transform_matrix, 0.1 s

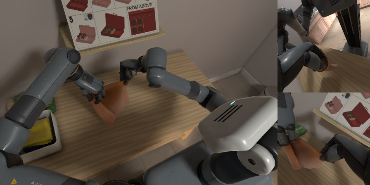R 527 -12 1119, -4 23 -97, 99 13 -1, 0, tips 16 37 125, 24 52 125, 6 52 127, -13 47 121. L 491 141 1106, 1 0 -100, 57 82 0, 0, tips 18 -43 122, 24 -57 125, 6 -54 124, -13 -50 121. Base. Camera 66 227 1757, 48 -34 -81, -46 -88 10
right matrix: -0.122 0.992 -0.041 0.527 0.965 0.128 0.227 -0.012 0.231 -0.012 -0.973 1.119; gripper: 0.000; thumb: 0.016 0.037 0.125; index: 0.024 0.052 0.125; middle: 0.006 0.052 0.127; ring: -0.013 0.047 0.121
left matrix: -0.818 0.575 0.009 0.491 0.575 0.818 -0.003 0.141 -0.009 0.003 -1.000 1.106; gripper: 0.000; thumb: 0.018 -0.043 0.122; index: 0.024 -0.057 0.125; middle: 0.006 -0.054 0.124; ring: -0.013 -0.050 0.121
base: 0.000 0.000 0.000

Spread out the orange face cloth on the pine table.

right matrix: -0.090 0.996 -0.024 0.524 0.982 0.093 0.164 -0.013 0.166 -0.009 -0.986 1.130; thumb: 0.022 0.079 0.103; index: 0.022 0.028 0.114; middle: 0.006 0.037 0.119; ring: -0.013 0.048 0.120
left matrix: -0.819 0.574 0.010 0.492 0.574 0.819 -0.003 0.141 -0.009 0.003 -1.000 1.099; thumb: 0.021 -0.074 0.105; index: 0.022 -0.036 0.115; middle: 0.006 -0.045 0.119
